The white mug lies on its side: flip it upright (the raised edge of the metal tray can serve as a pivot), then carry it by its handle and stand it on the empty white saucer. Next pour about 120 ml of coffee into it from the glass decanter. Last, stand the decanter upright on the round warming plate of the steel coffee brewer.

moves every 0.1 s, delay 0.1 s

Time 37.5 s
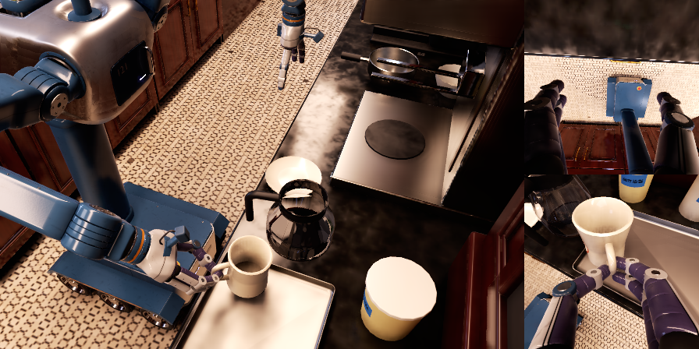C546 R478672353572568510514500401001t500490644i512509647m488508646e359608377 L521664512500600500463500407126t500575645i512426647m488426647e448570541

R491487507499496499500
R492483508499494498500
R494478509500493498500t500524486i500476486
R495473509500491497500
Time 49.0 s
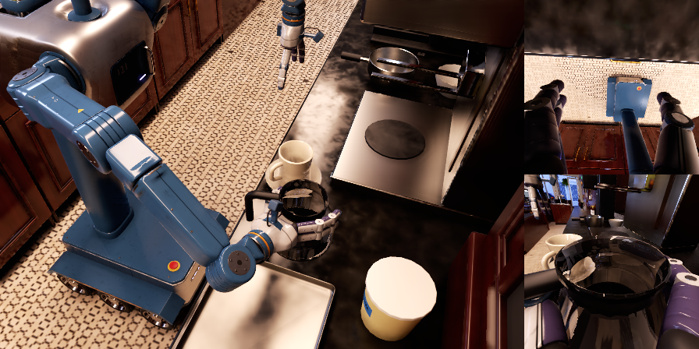C546 R525669392563518576578489438122t500430645i512569646m488569647e427624396 L521664512500600500463500407126t500575645i512426647m488426647e448570541

Rt500513500i500488500m500488500
Ri500487500
Rt500508500i500488500m500488500
R494502503501500502500t500494500i500488500
Ri500487500m500501500
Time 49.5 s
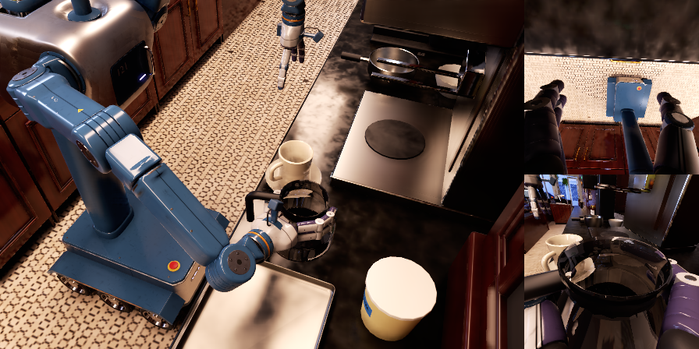C546 R525669392563518575577489438102t500439645i512557646m488560646e427624396 L521664512500600500463500407126t500575645i512426647m488426647e448570541

Ri500488500
Rt500502500i500500501m500498500
Rt500518502i500493500m500488501
Rt500531502i500483500m500479501
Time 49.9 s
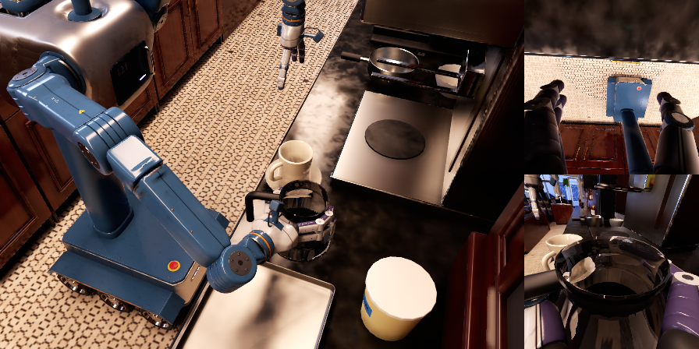C546 R525669391563518576578490438107t500431645i512550646m488560646e427625396 L521664512500600500463500407126t500575645i512426647m488426647e448570541

Rt500538500i500473497m500471500
Rt500534500m500470500
Rt500532500i500471497m500468500
R493502504i500470497m500467499
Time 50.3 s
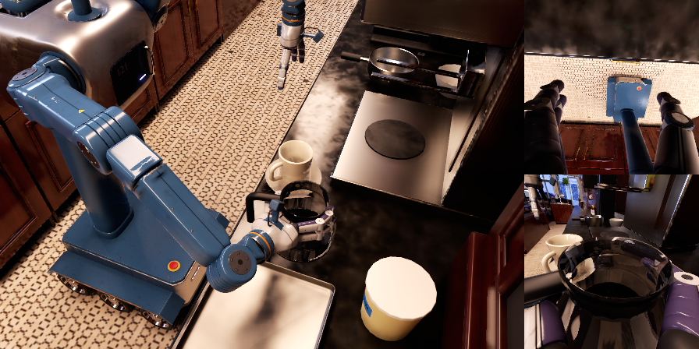C546 R525669391563518576578489438096t500441645i512550647m488559646e427625396 L521664512500600500463500407126t500575645i512426647m488426647e448570541

R493500505
R492497505
R491492505500501500500
R490486505
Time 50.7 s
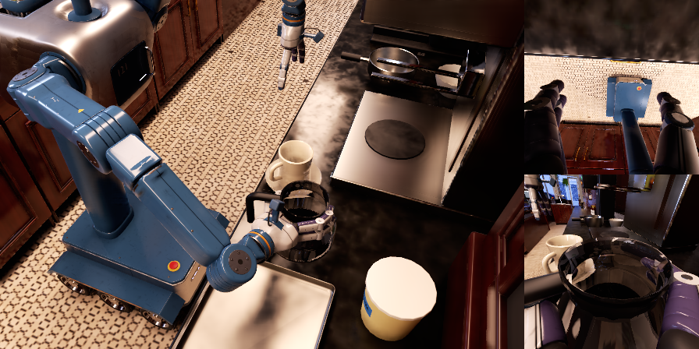C546 R525669391563518576578490438095t500442645i512550647m488559646e427624396 L522664512499600500463500407126t500575645i512426647m488426647e448570541

R489482506
R489484506
R490489505
R492494503
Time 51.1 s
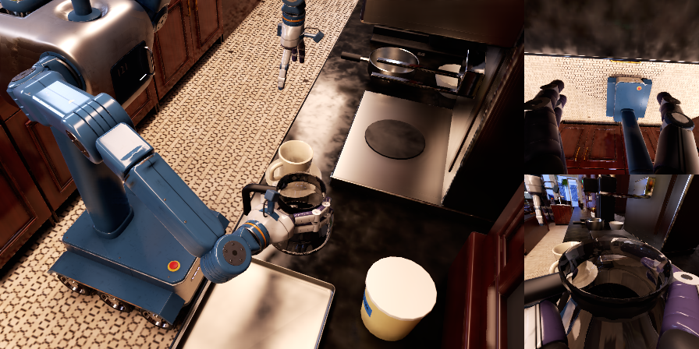C546 R523663393563518575577489437095t500442645i512549647m488559646e424617396 L521664512500600500463500407126t500575645i512426647m488426647e448570541

R495495502499500500500
R496496501
hold
hold
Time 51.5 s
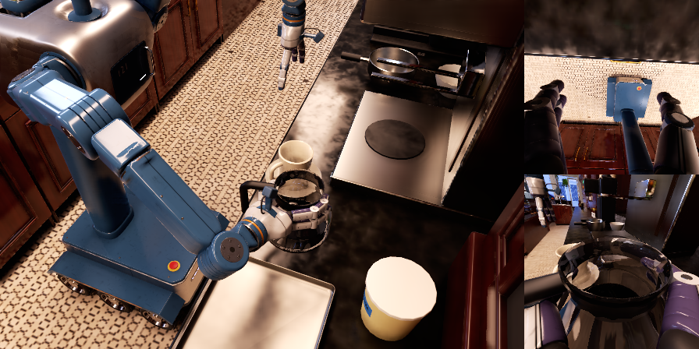C546 R522662393563518575577489438095t500442645i512549647m488559646e423615396 L522664512499600500463500407126t500575645i512426647m488426647e448570541

hold
hold
R495497503
hold
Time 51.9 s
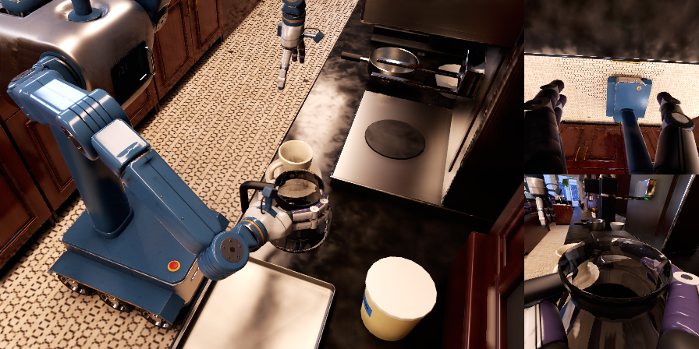C546 R522662393563518576578489438095t500442645i512549647m488559646e423615396 L521664512499600500463500407126t500575645i512426647m488426647e448570541

hold
hold
R494496502500501501500
R493495503501501502500
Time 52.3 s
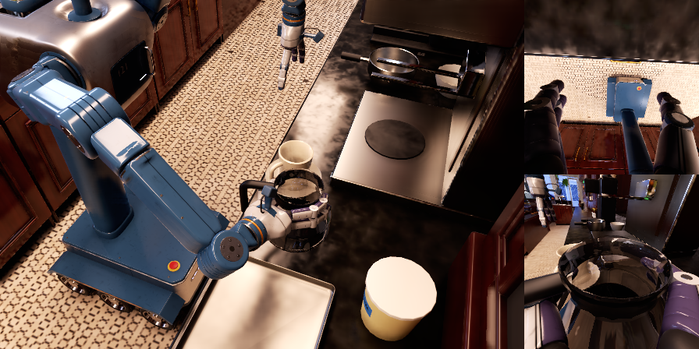C546 R522662394563518576578489438095t500442645i512549647m488559646e423615396 L521664512499600500463500407126t500575645i512426647m488426647e448570541

R491492504501502503500
R489491505502503504500
R486489507503504505500
R484487508504505506500
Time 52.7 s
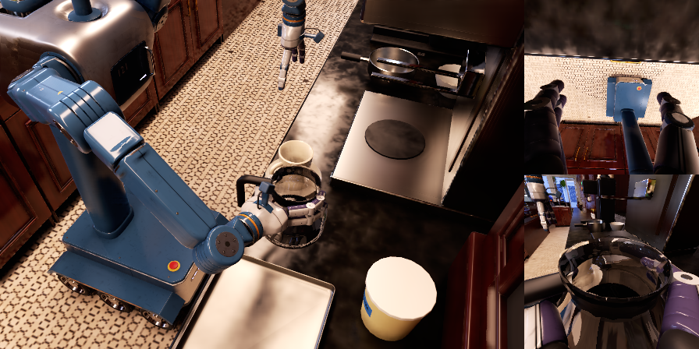C546 R520660395564518575576494436095t500442645i512549647m488559646e420610395 L522664512499600500463500407126t500575645i512426647m488426647e448570541

R482484509505505507500
R480483511506505508500
R477481514507506509500
R476479516508507510500
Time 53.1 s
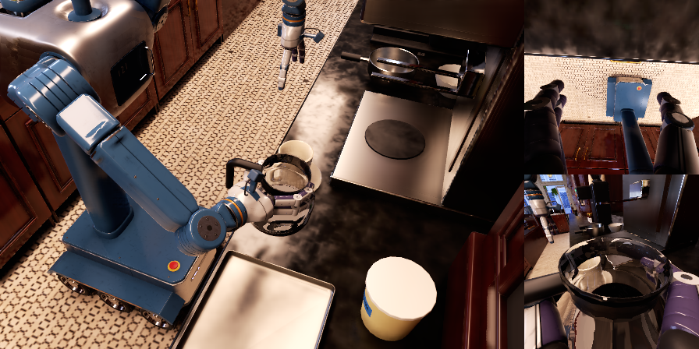C546 R514655399568519571572506430095t500442645i512549647m488559646e411599395 L522664512499600500463500407126t500575645i512426647m488426647e448570541

R475479518509507512500
R476480520509506512500
R481482523510505513500
R486485525510504513500
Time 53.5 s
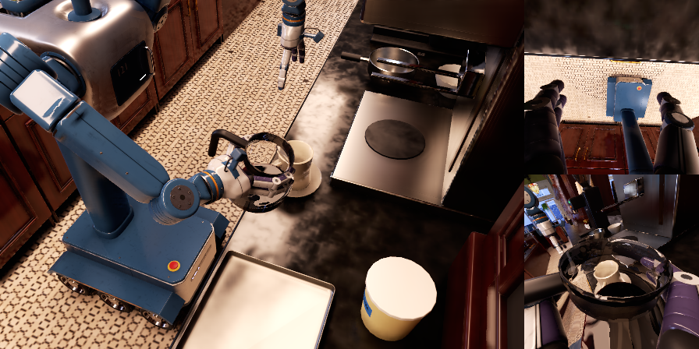C546 R505648406572520567561527426095t500442645i512549647m488559646e396589395 L521664512499600500463500407126t500575645i512426647m488426647e448570541

R491488529510503513500
R495492532510501513500
R500496536511500513500
R505498537511499513500
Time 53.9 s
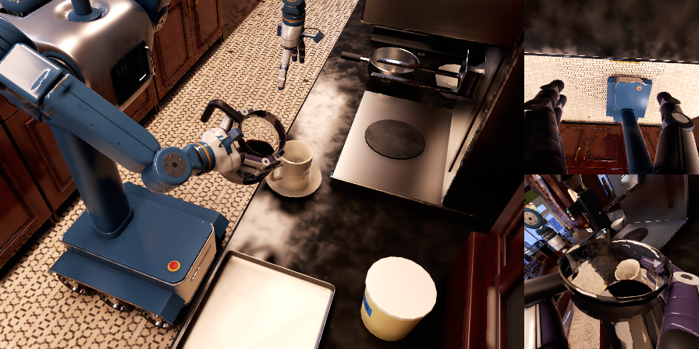C546 R501643419571524567551549429094t500443645i512549647m488559646e392581401 L521664512499600500463500407126t500575645i512426647m488426647e448570541

R509501537511498513500
R510503536511497512500
R509504532510497511500
R507503528510497510500
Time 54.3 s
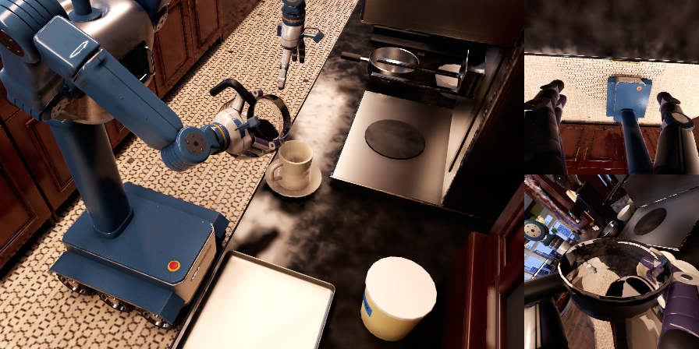C546 R505645435564525572541568440094t500443645i512549647m488559646e404577414 L521664512500600500463500407126t500575645i512426647m488426647e448570541

R506503522509498510500i500471496m500466499
R505502518509499509500
R503502513508499508500
R501502510507499508500
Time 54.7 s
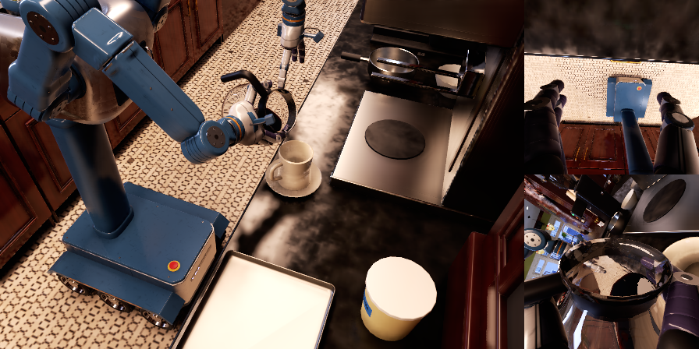C546 R509647445558524578532581451094t500443645i512549647m488559646e413578422 L521664512500600500463500407126t500575645i512426647m488426647e448570541

R501501507506500508500
R500501505506500508500
R499501503506500507500
R498501501505500506500t500532499m500468500
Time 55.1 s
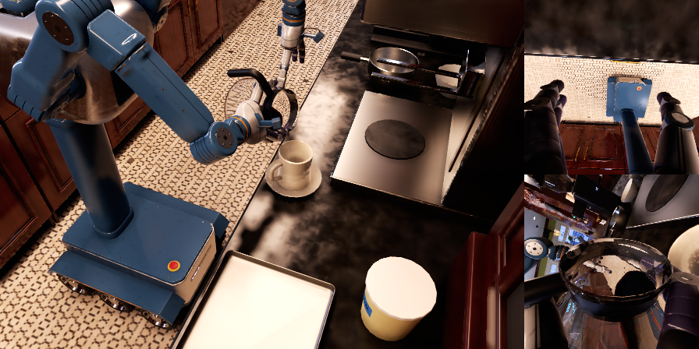C546 R511648448555523580523588459094t500443645i512550647m488559646e417580425 L521664512500600500463500407126t500575645i512426647m488426647e448570541

R498500500504500505500
R498499500503500504500
R498499500503500504500
R498499501503500503500
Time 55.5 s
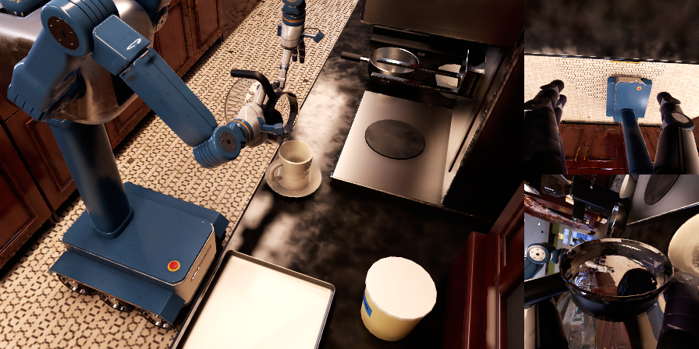C546 R511650448553522582517592465094t500444645i512550647m488560646e418582424 L521664512500600500463500407126t500575645i512426647m488426647e448570541

R498499501502501502500
R498498500501501502500
hold
hold
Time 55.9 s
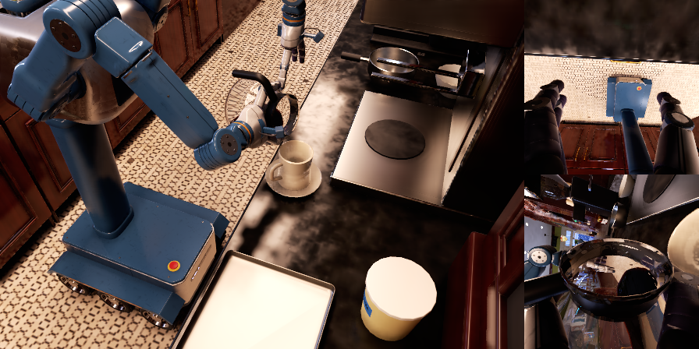C546 R511650448553521582514593467093t500444645i512550647m488560646e419582424 L522664512499600500463500407126t500575645i512426647m488426647e448570541

hold
hold
hold
hold
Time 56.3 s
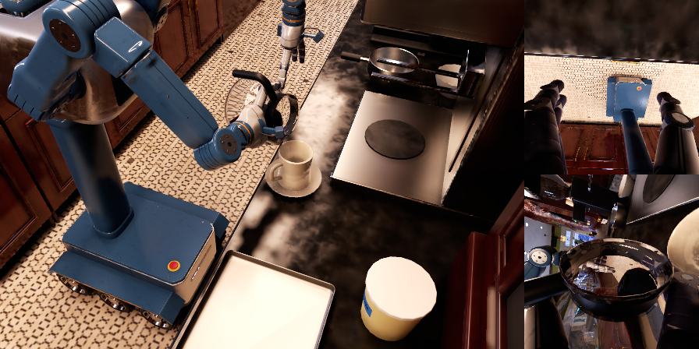C546 R511650448553521582514593467093t500444645i512550647m488560646e419582424 L521664512499600500463500407126t500575645i512426647m488426647e448570541

hold
hold
hold
hold
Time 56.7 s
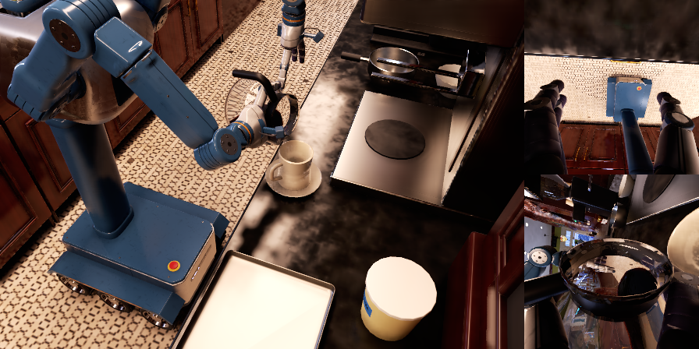C546 R511650448553521582514593467093t500444645i512550647m488560646e419582424 L521664512499600500463500407126t500575645i512426647m488426647e448570541

hold
hold
R498497501501500502500
hold
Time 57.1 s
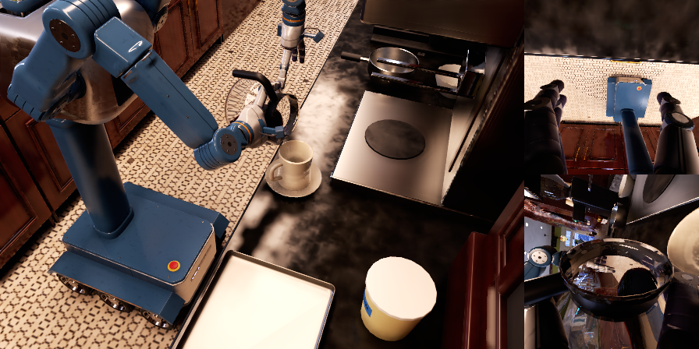C546 R511650448553521582514593467093t500444645i512550647m488560646e419582424 L521664512499600500463500407126t500575645i512426647m488426647e448570541

R498497500502500503500
R498497500502500503500
R498497500502500503500
R498498500502500503500
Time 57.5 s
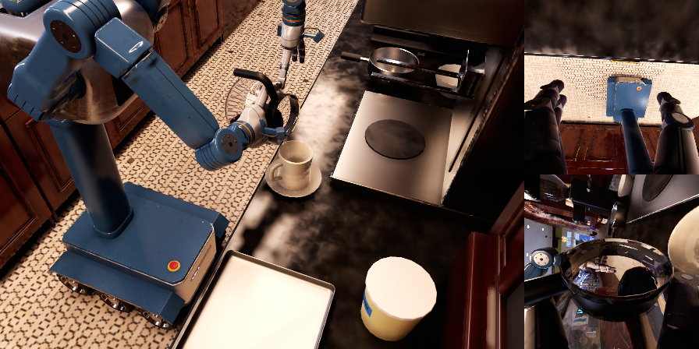C546 R511650448553521582511594469093t500444645i512550647m488560646e419583423 L521664512499600500463500407126t500575645i512426647m488426647e448570541

R498497500502500503500
R498497500502500503500
R498497500502501503500
R498497500502501503500
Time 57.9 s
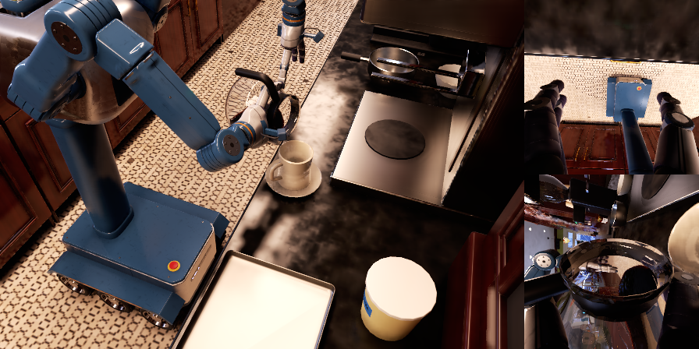C546 R512650448552520583508596472093t500444645i512550647m488560646e420583423 L521664512499600500463500407126t500575645i512426647m488426647e448570541

R499497500502500503500
R499497500502500502500
R498497500502500503500
R498497500503500503500
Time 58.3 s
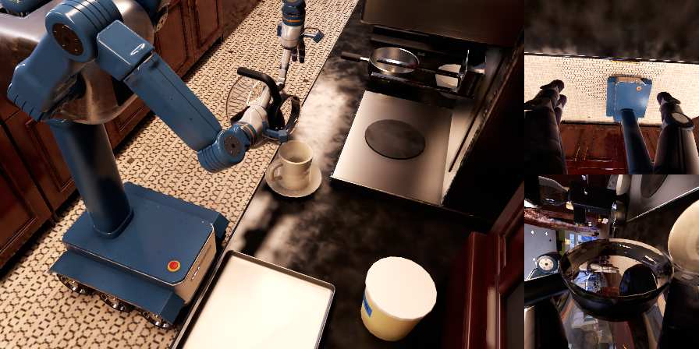C546 R512649447552519583505596474093t500444645i512550647m488560646e420584423 L521664512500600500463500407126t500575645i512426647m488426647e448570541

R498497500502500503500
R498497500502501503500
R498497500502501503500
R498497500502500502500
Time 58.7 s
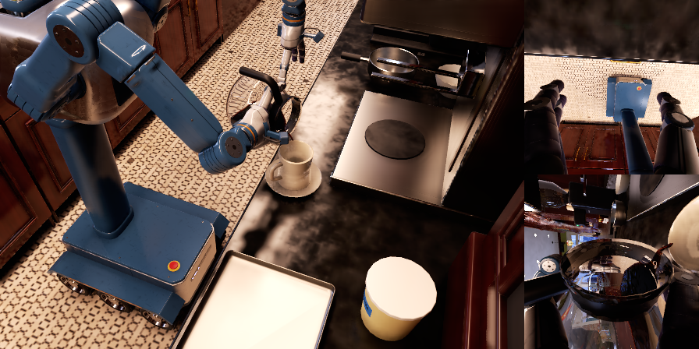C546 R512649447551519584502597477093t500444645i512550647m488560646e420584422 L521664512499600500463500407126t500575645i512426647m488426647e448570541

R498497500502500502500
R499497500502500503500
R499497500502500503500
R498497500502500503500
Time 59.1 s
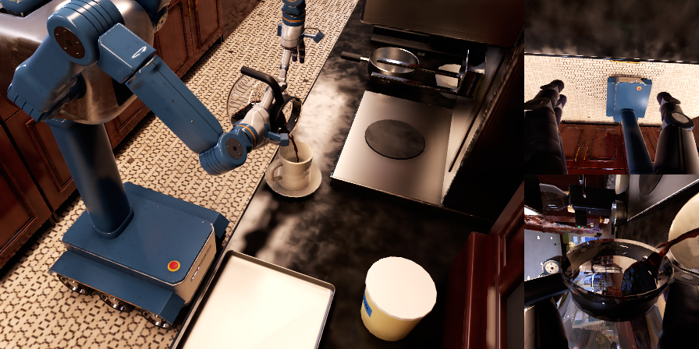C546 R513649447551518584499598480093t500444645i512550647m488560646e421585422 L521664512499600500463500407126t500575645i512426647m488426647e448570541

R498497500502501503500
R498497500502501503500
R498497500502500503500
R498497500502500503500
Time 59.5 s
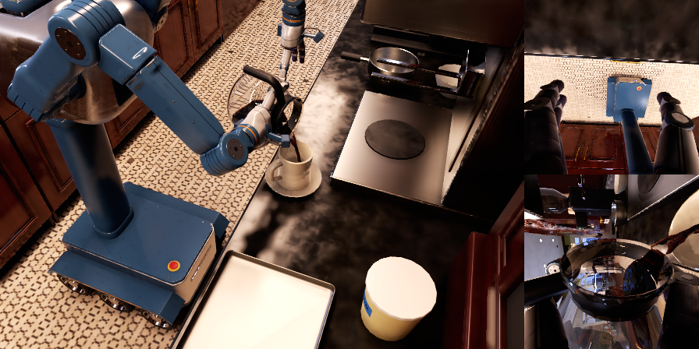C546 R513648446551517584496598482093t500444645i512550647m488560646e421585422 L521664512500600500463500407126t500575645i512426647m488426647e448570541

R498498500502500503500
R498497500
R498497500501500501500
hold
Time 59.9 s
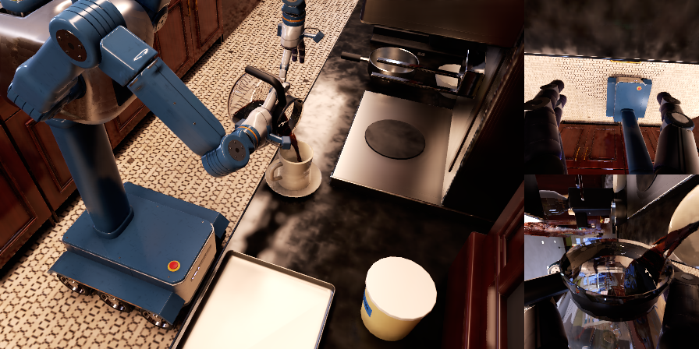C546 R513648446550517585493599485093t500444645i512550647m488560646e421586421 L521664512499600500463500407126t500575645i512426647m488426647e448570541

hold
hold
hold
hold
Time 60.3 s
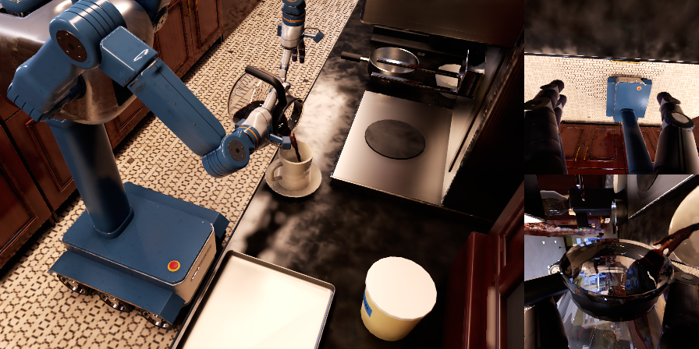C546 R513648446550516585493599485093t500444645i512550647m488560646e421586421 L521664512499600500463500407126t500575645i512426647m488426647e448570541

hold
hold
hold
hold
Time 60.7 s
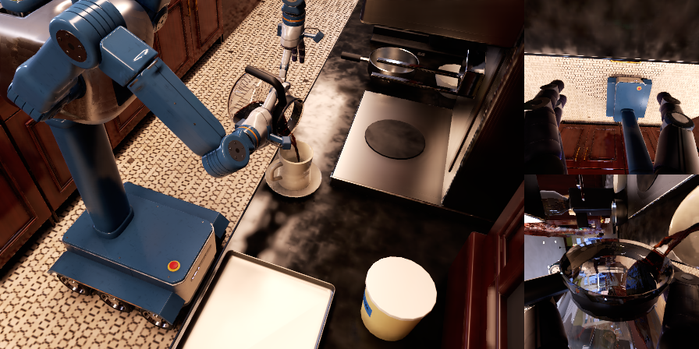C546 R513648446550516585493599485093t500444645i512550647m488560646e421586421 L521664512499600500463500407126t500575645i512426647m488426647e448570541

hold
hold
hold
hold
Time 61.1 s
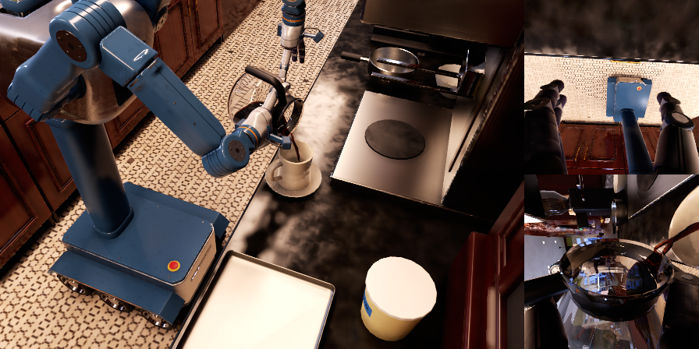C546 R513648446550516585493599485093t500444645i512550647m488560646e421586421 L521664512500600500463500407126t500575645i512426647m488426647e448570541

hold
hold
hold
hold
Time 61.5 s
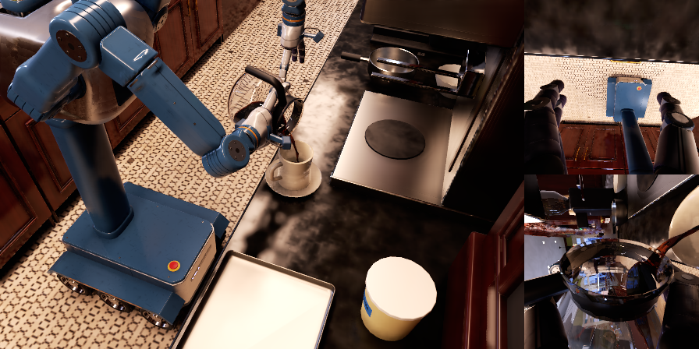C546 R513648446550516585493599485093t500444645i512550647m488560646e421586421 L521664512499600500463500407126t500575645i512426647m488426647e448570541

R498498501501501501500
hold
R498498500501500502500
R498497500501500502500
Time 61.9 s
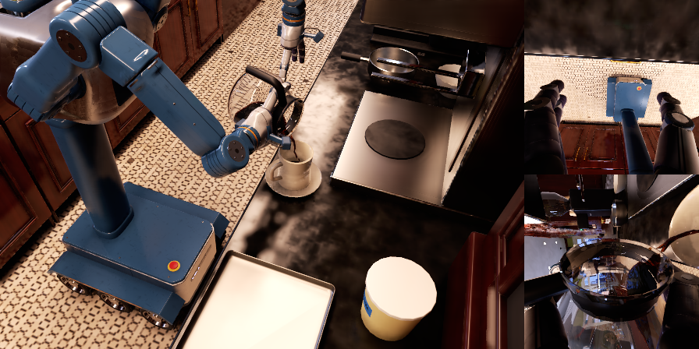C546 R513648446551516585493599486093t500444645i512550647m488560646e421586421 L521664512500600500463500407126t500575645i512426647m488426647e448570541

hold
R497498500501501501500
R497498500
hold
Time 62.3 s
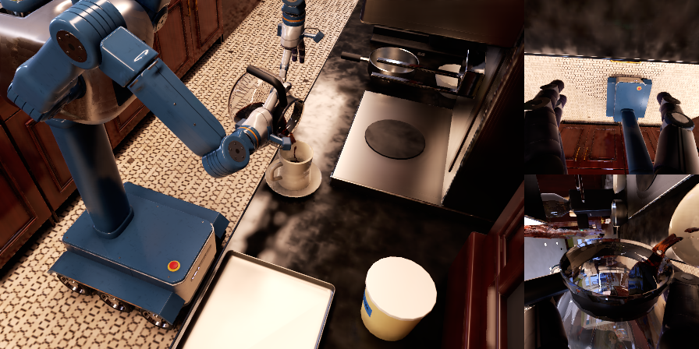C546 R513648446551515585491599487093t500444645i512550647m488560646e421586421 L521664512499600500463500407126t500575645i512426647m488426647e448570541

hold
hold
hold
hold
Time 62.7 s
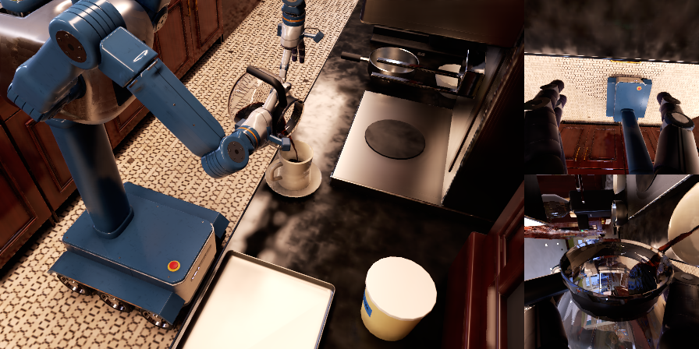C546 R513648446551515585491599487093t500444645i512550647m488560646e421586421 L521664512499600500463500407126t500575645i512426647m488426647e448570541

hold
hold
hold
hold
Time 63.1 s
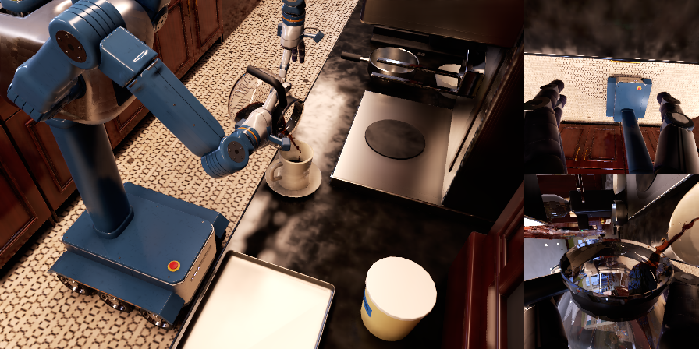C546 R513648446551515585491599487093t500444645i512550647m488560646e421586421 L521664512500600500463500407126t500575645i512426647m488426647e448570541

hold
R497498501499500500500
R497498502498500498500
R496497503496500496500
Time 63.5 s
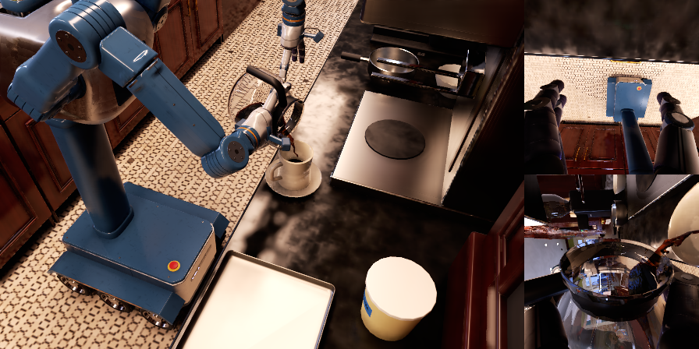C546 R513648446551516585492599487093t500444645i512550647m488560646e421586421 L521664512499600500463500407126t500575645i512426647m488426647e448570541

R495497503495500495500
R494498504493500493500
R493498505492500490500
R493496505490499489500
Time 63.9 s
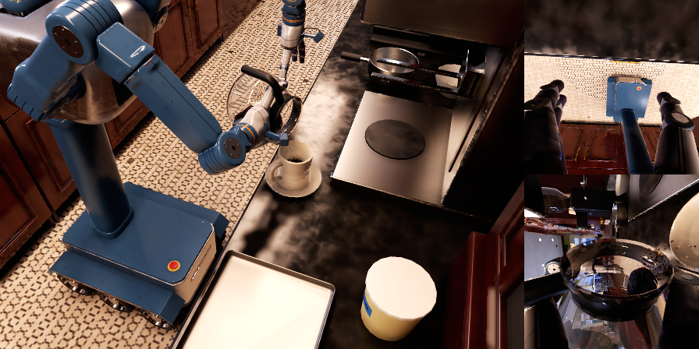C546 R512648447552518583501598479093t500444645i512550647m488560646e420584422 L521664512499600500463500407126t500575645i512426647m488426647e448570541

R494496505490499489500
R496494504490499488500
R498493503490499488500
R501490502490498487500
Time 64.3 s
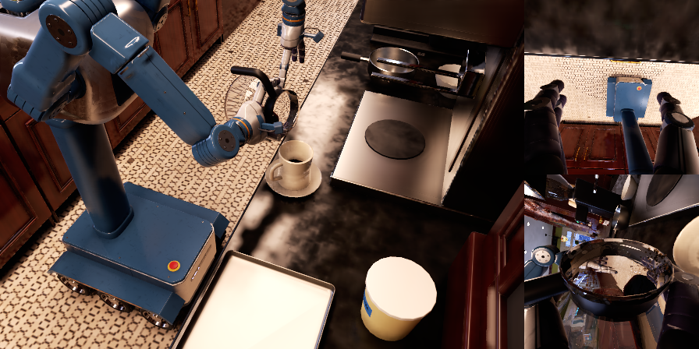C546 R511647448555520581519592465093t500444645i512550647m488560646e417581425 L521664512499600500463500407126t500575645i512426647m488426647e448570541

R503488502490497487500
R505487501490497487500
R506486500491498488500
R508484499491497488500
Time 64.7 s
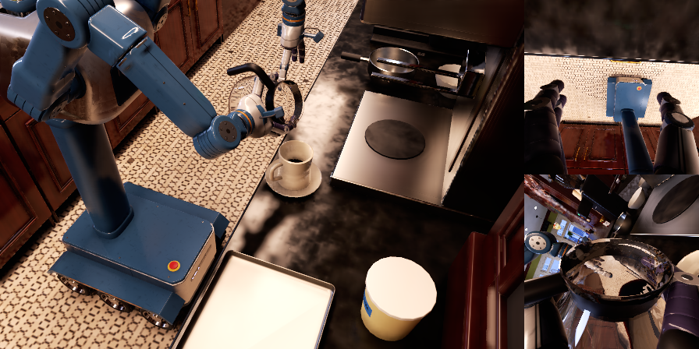C546 R513644449556521580538579452093t500444645i512550647m488560646e417579427 L521664512500600500463500407126t500575645i512426647m488426647e448570541

R510482499491497487500
R512483498491497487500
R514484497490498488500
R515487496490500488500
